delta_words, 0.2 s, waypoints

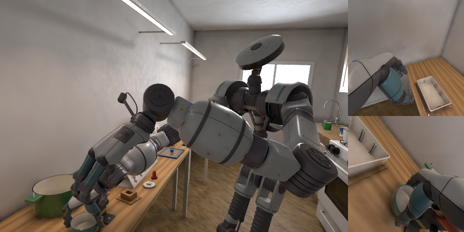R -323 557 733, 0 98 19, -100 -1 3, 105, tips 21 -5 154, 30 119 155, 6 121 154. L -181 252 471, -41 90 11, 27 1 96, 68, tips 21 -14 153, 30 -102 155, 6 -102 155. Base. Camera 1453, 1 17 99, 100 -4 0

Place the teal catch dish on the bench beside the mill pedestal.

R right 0 open 7t500496500i500505500m500506500 L right 0 open 1t500500500i500500500m500500500 B500500500
